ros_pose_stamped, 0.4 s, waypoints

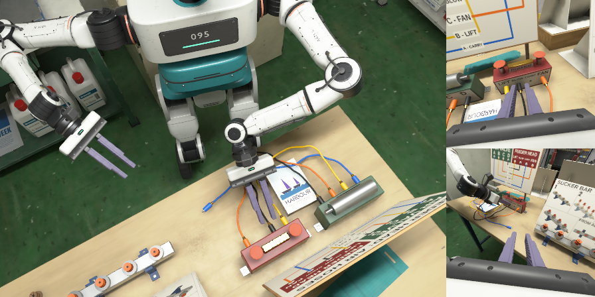R 402 -267 196, 59 59 -55, 71 -71 0, 24. L 578 80 75, 80 14 -58, 17 -99 -1, 23. Base. Camera 840 -25 1136, -42 2 -91, 20 98 -7
right_pose: {position: {x: 0.4016, y: -0.2665, z: 0.1960}, orientation: {x: -0.812, y: -0.337, z: -0.440, w: 0.183}}
right_gripper: {position: 0.0240}
left_pose: {position: {x: 0.5782, y: 0.0800, z: 0.0753}, orientation: {x: -0.887, y: -0.074, z: -0.454, w: 0.041}}
left_gripper: {position: 0.0234}
base: {forward: 0.0000, left: 0.0000, turn_left: 0.000}

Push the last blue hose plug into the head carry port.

right_pose: {position: {x: 0.4018, y: -0.2667, z: 0.1960}, orientation: {x: -0.813, y: -0.336, z: -0.439, w: 0.182}}
left_pose: {position: {x: 0.5289, y: 0.0462, z: 0.0885}, orientation: {x: -0.902, y: 0.119, z: -0.413, w: -0.047}}
base: {forward: 0.0001, left: 0.0000, turn_left: 0.000}
